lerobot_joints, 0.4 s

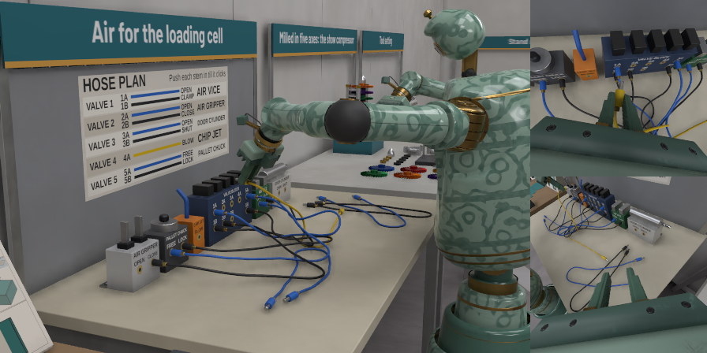R joints 128 100 -105 102 -77 86 -79, 433 -440 268, 44 63 -64, 82 -58 -1, 28. L joints 111 59 -102 105 -120 64 14, 600 268 196, 54 -21 -82, -35 -94 1, 14. Torso joints 275. Base. Camera -97 1745 532, 39 -90 -20, -92 -40 0
{"right_j1.pos": 128.4, "right_j2.pos": 100.4, "right_j3.pos": -104.8, "right_j4.pos": 102.3, "right_j5.pos": -77.3, "right_j6.pos": 86.4, "right_j7.pos": -78.8, "right_grip.pos": 26, "left_j1.pos": 111.3, "left_j2.pos": 59.1, "left_j3.pos": -102.1, "left_j4.pos": 105.3, "left_j5.pos": -119.6, "left_j6.pos": 63.8, "left_j7.pos": 13.8, "left_grip.pos": 13, "t1.pos": 275.2, "forward.pos": 0.0, "left.pos": 0.0, "turn_left.pos": 0.0}

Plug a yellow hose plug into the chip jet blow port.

{"right_j1.pos": 128.5, "right_j2.pos": 100.5, "right_j3.pos": -104.6, "right_j4.pos": 102.4, "right_j5.pos": -77.5, "right_j6.pos": 86.7, "right_j7.pos": -78.7, "right_grip.pos": 26, "left_j1.pos": 103.5, "left_j2.pos": 56.8, "left_j3.pos": -106.3, "left_j4.pos": 96.6, "left_j5.pos": -128.7, "left_j6.pos": 56.2, "left_j7.pos": 28.3, "left_grip.pos": 7, "t1.pos": 273.8, "forward.pos": 0.1, "left.pos": 0.0, "turn_left.pos": 0.0}
